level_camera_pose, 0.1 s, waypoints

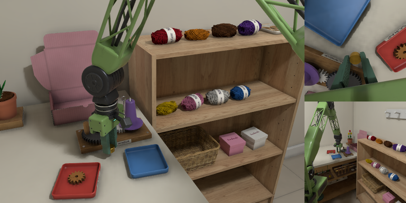R -133 508 680, 0 100 -1, -43 -1 -90, 27. Base. Camera 531, 0 45 89, 100 1 0
R467627420500600499457499410027 B500500500

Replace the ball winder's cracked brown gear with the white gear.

R468618425500600500494500400000
